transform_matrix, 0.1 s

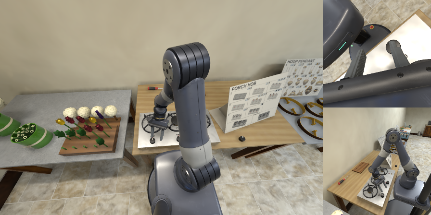R 260 157 140, -59 18 -79, 41 90 -11, 49. Base. Camera 14 148 778, 59 -5 -81, -9 -100 0
matrix: -0.691 0.413 -0.593 0.260 0.389 0.904 0.177 0.157 0.609 -0.109 -0.786 0.140; gripper: 0.049
base: 0.000 0.000 0.000

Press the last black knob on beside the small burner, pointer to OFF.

matrix: -0.594 0.582 -0.556 0.258 0.604 0.778 0.170 0.098 0.531 -0.235 -0.814 0.152; gripper: 0.053
